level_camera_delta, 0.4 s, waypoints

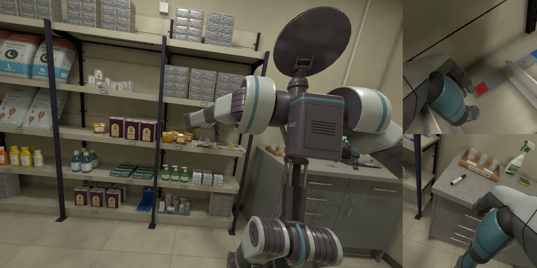R 935 245 848, -15 99 -3, 6 4 100, 119, tips 21 -14 152, 30 130 154, 6 130 155. L 213 328 1493, 12 99 -9, -7 -8 -99, 29, tips 22 -33 153, 30 -83 155, 6 -83 154. Base. Camera 403, 2 20 98, 99 -12 0

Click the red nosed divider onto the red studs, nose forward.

R500500500500500500500t500500500i500500500m500500500 L454497499512555510500t500500500i500500500m500500500 B500500500
